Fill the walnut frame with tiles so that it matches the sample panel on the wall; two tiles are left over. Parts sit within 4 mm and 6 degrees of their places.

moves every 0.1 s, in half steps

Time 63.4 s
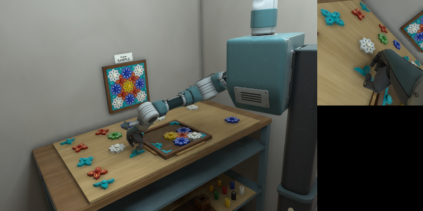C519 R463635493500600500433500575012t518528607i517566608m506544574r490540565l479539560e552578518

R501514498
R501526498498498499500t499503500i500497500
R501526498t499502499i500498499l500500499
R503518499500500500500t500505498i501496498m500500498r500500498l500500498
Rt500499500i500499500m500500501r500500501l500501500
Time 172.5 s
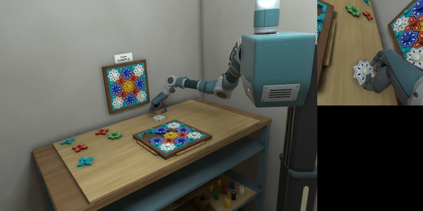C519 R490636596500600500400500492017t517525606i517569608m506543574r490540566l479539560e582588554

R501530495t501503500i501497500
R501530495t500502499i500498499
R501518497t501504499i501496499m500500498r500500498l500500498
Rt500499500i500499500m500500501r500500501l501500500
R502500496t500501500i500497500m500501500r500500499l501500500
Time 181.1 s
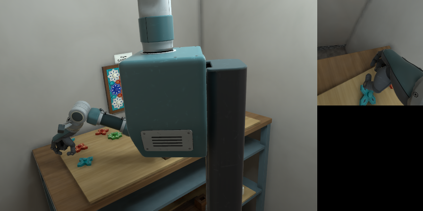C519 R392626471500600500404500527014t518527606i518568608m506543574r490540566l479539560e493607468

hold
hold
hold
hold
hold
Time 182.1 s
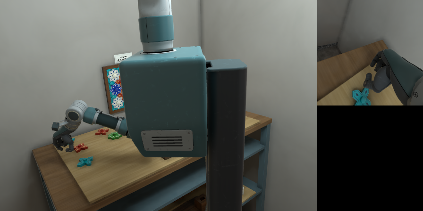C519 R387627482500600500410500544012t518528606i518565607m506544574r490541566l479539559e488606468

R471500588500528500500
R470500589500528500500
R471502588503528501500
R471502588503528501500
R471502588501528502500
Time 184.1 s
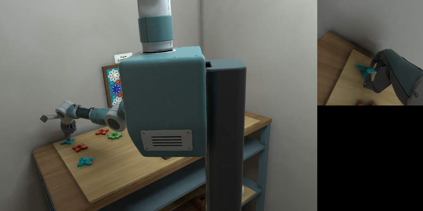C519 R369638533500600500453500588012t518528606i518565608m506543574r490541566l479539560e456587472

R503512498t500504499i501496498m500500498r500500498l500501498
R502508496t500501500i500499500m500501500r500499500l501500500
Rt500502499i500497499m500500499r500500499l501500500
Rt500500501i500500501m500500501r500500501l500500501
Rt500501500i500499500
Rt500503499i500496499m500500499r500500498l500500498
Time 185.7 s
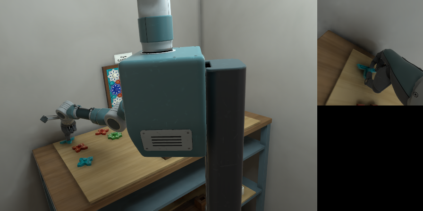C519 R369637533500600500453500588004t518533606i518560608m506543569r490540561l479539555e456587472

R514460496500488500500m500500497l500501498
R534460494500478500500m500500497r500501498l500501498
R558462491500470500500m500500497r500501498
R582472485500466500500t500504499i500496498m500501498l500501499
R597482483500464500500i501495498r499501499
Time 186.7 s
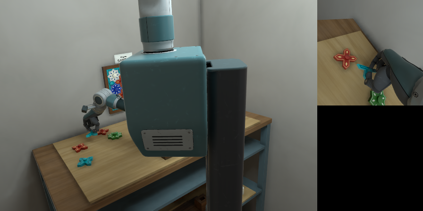C519 R408627528500600501415499552004t518533606i518559608m506545563r490542556l478542551e503598482

R602498483500464500500
R604498482500464500500
R605500483497466499500
R603500484497466499500
R603500484499466498500
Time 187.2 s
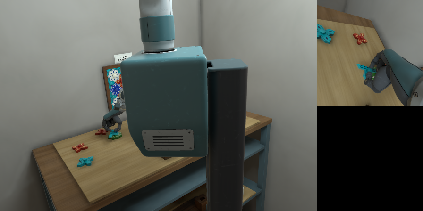C519 R436628524500600500403499523004t518533606i518559608m506545563r490543556l478542551e530594480

R603498484500464500500
R605500483500464500500
R605500483499466498500
R600502484497466499500
R589506486497466499500
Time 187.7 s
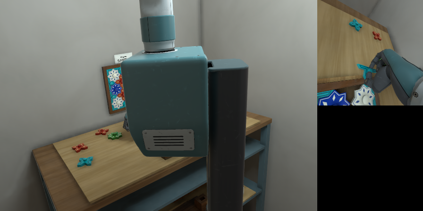C519 R463627520499600501400499491004t518533606i518559608m506545563r490543556l478542551e548589472

R577512488499466498500
R554518493499470498500
R530520496499476498500
R512512497499486498500
R502504496
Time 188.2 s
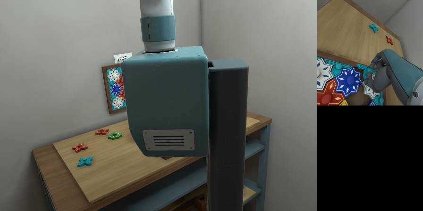C519 R476631518500600500406500467004t518533606i518559608m506545563r490543556l478542551e553586470

hold
hold
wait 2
R497500499
hold
R496500498
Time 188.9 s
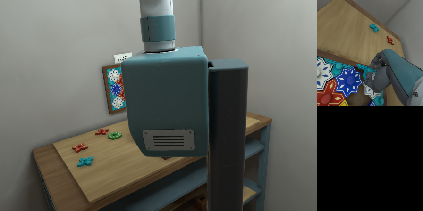C519 R476632518500600500406500467004t518533606i518559608m506545563r490543556l478542551e553586471

hold
hold
hold
R500506500509500495500
R500512500517502490500
R501514497514502492500
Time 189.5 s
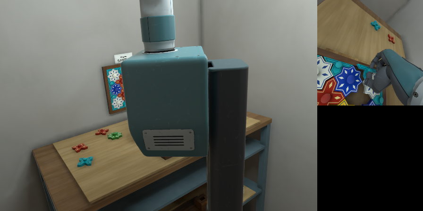C519 R476633519504600506405506468004t518533606i518559608m506545563r490543556l478542551e554586470

R501514497
R500514500
R499512498
R499512498
R499514498
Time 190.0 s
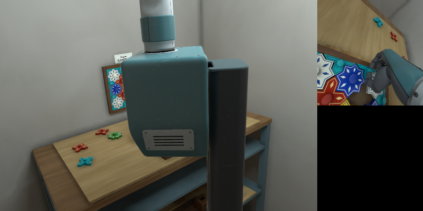C519 R476637519505600508406508468004t518533606i518559608m506545563r490543556l478542551e554587469

R499512498
R499510498
hold
hold
R499496498500500500500
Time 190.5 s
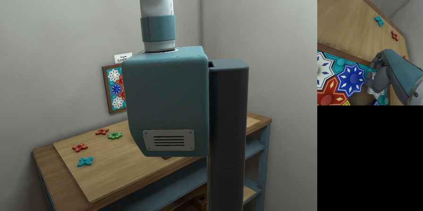C519 R476639519505600508405507468004t518533606i518559608m506545563r490543556l478542551e553587469

R501488497
R498488497500498500500
R497494495500496500500
R498502497
R499510498500498500500
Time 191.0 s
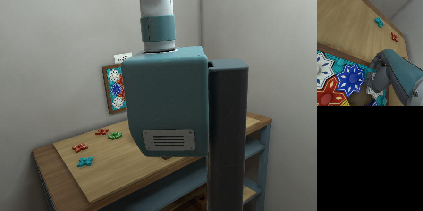C519 R476638519505600508406507467004t518533606i518559608m506545563r490543556l478542551e554587469

R497514499
R497512499
R499510498
hold
hold
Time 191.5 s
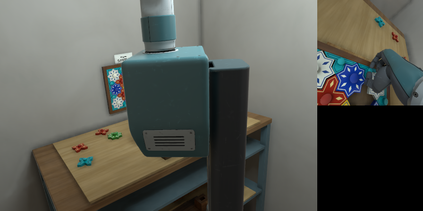C519 R476639519504600509406507466005t518533606i518560607m506545563r490543556l478542551e553587469

R499498498500500500500
R501488497
R500486496500498500500
R499492494
R497502495
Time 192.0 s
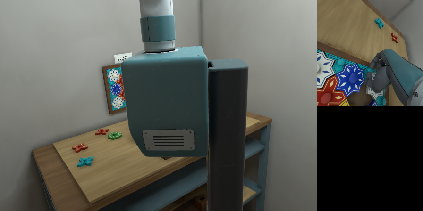C519 R476637519504600509407507465004t518533606i518559608m506545563r490543556l478542551e554587469

R498510497
R497514499
R497514499
R497510499
hold
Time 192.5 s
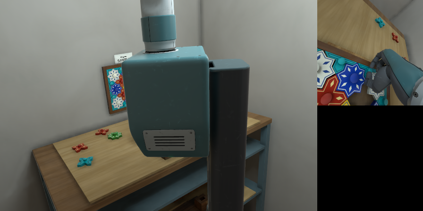C519 R476639519504600509406506465005t518533606i518559607m506545563r490543556l478542551e553587469

hold
R499498498500500500500
R501488497
R500486496500498500500
R499492494
R497502495
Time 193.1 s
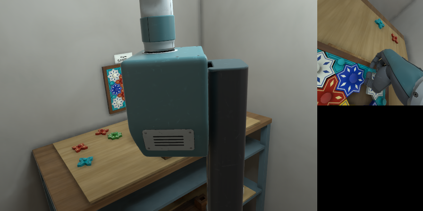C519 R476637518504600508407506464004t518533606i518559608m506545563r490543556l478542551e554587469

R498510497t499507497
R497514499
R497514502
hold
hold
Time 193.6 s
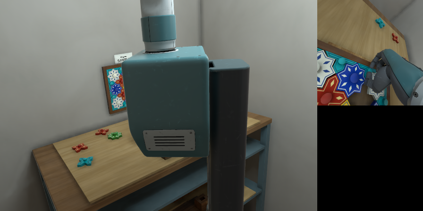C519 R476639519503600509407506464005t518533606i518559607m506545563r490543556l478542551e553587469

R499498498500500500500
R501486497
R501474497
R500470496
R500480496
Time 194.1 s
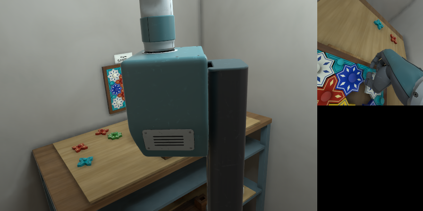C519 R476635519503600509407506464004t517533607i518559608m506545563r490543556l478542551e554586470

hold
hold
hold
R499500503491504501500
R500502504483508503500
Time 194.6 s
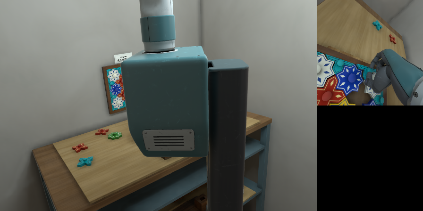C519 R476634519503600504406504466004t517533607i518559608m506545563r490543556l478542551e554586470

R500508504488506503500
R500512500
R501512497
R501512497
R500514500t500505498i501495498
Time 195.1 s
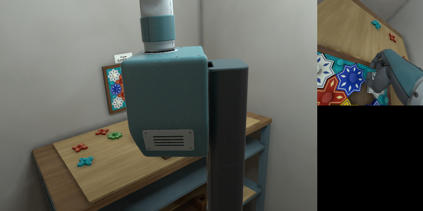C519 R477637519502600500405502467004t517533607i518559608m506545563r490543556l478542551e552587470

R499516503t500503498i500497498m500500501
R499514503m500500502r500500501l500500501
R498512501500500500500i501496498r500500502
Rt500503499i501495498r500500501
Rt500504499i501494498
Rt500505499m500500499r500500499l501500499
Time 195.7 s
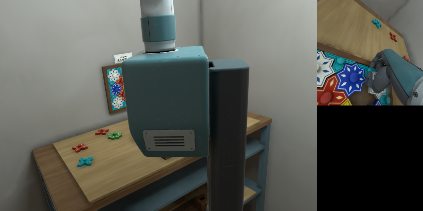C519 R477639520501600500406501467004t518534605i518560607m506545564r490542557l478542552e552588471

Ri501493497
Rt500506498i501492497
R499496498m500500499r499501499
R499484498500500500500
R499474498
R500472496
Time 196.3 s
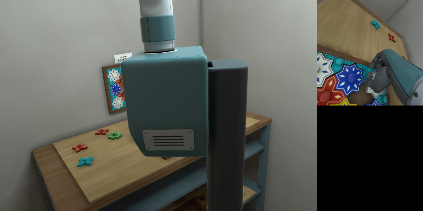C519 R477636520501600500405501467004t517533606i518559608m506545563r490543556l478542551e552587471

R500482496
hold
R499498498
hold
R499496498
R498488497
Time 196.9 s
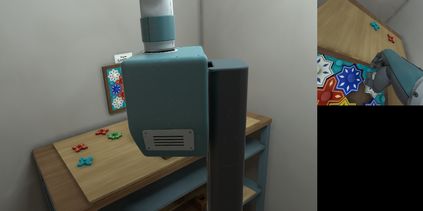C519 R477634520501600500405501467004t517533606i518559608m506545563r489543556l478542551e553586471

R498478497
R500474496506500499500
R499478494512502500500
R495498491516504500500
R495518491518504499500
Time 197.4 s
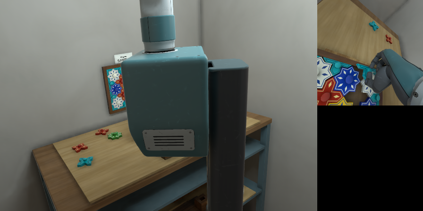C519 R476630519502600509405505469004t517533606i518559608m506545563r489543556l478542551e555586469

R496518493512504497500
R498508497504502500500
hold
hold
R498506501489496497500
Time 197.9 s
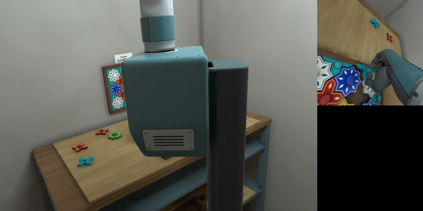C519 R476632519503599512405506470004t517533606i518559608m506545563r489543556l478542551e556587467

R498512501479494496500
R497514502485496498500
R497512499
R500512496
R501512497
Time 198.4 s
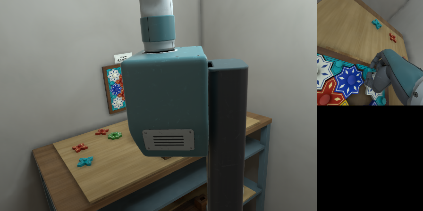C519 R476636519504600503406505467004t517533606i518559608m506545563r489543556l478542551e553586471

R500514500
R500518500
R497518499500500500500
R499518498t501509495i501496499
R499518498
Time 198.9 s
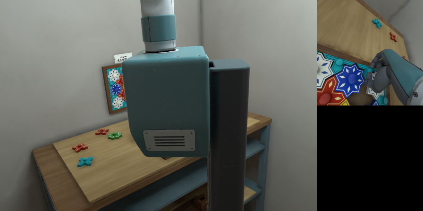C519 R476637519503600503406504467005t517532607i519558605m506545563r489543556l478542551e552587471

hold
R498516497
hold
R498514497
R498506497500500500500
R499498498
R501498497500506500500
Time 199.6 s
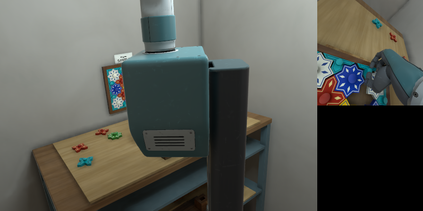C519 R476637520503600503406504467005t518532607i519559606m506545563r489543556l478542551e552587471

R501500497500512500500
R501504497502510499500
R499512498
R497516499
R497520499
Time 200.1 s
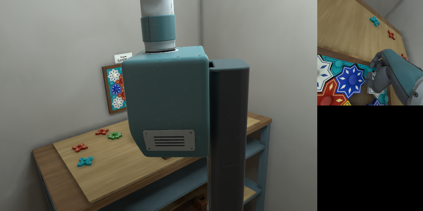C519 R476638520503600503404504473005t517532606i519559605m506545563r489543556l478542551e553588469

R497520499
R498520501
hold
hold
R499508498500500500500
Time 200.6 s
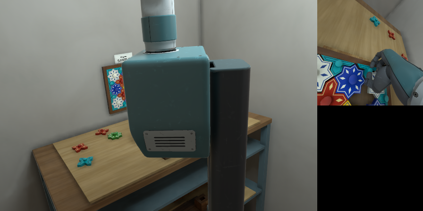C519 R476638520503600503404504473005t517533606i519559605m506545563r489543556l478542551e552588470

R501498497
R501498497500504500500
R503500498500508500500
R503506498
R501512497
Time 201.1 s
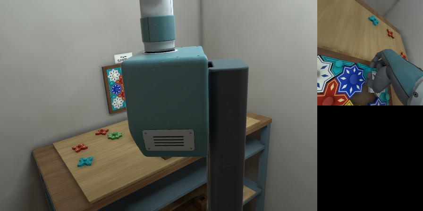C519 R477638520502600503403503476004t517534606i519560608m506545563r489543556l478542551e553588468

R496512498t501507497i501493497
R495512499
R496510500
hold
hold
R497504499t501506499i501492496
